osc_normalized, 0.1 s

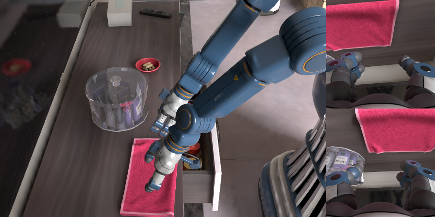R 651 7 567, 53 1 -85, 8 99 6, 70, tips 0 -47 116, 15 45 117, -15 45 118. L 668 204 556, 49 -1 -87, 7 100 3, 70, tips 0 47 116, 15 -45 117, -15 -46 117. Camera 603 870 1345, 4 -76 -65, -100 -2 -3

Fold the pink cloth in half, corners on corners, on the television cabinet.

done
